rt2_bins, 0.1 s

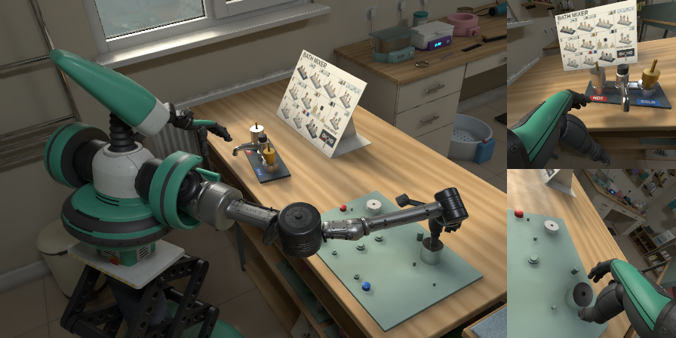R 367 -758 88, -1 0 -100, 99 11 -1, 58, tips 15 10 125, 24 83 126, 7 83 126, -10 40 66, -22 39 59. L 529 54 73, -6 -46 -89, -97 23 -5, 96, tips 15 12 123, 21 -106 124, 4 -106 125, -13 -107 122, -28 -104 102. Base. Camera -527 -834 927, 67 47 -58, 51 -85 -10

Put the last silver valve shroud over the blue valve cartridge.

0 128 128 128 128 128 128 101 128 128 128 128 128 128 128 128 128 128 128 128 128 128 128 128 128 128 128 128 128 0 128 128 128 128 128 128 128 128 128 128 128 128 128 128 128 128 128 128
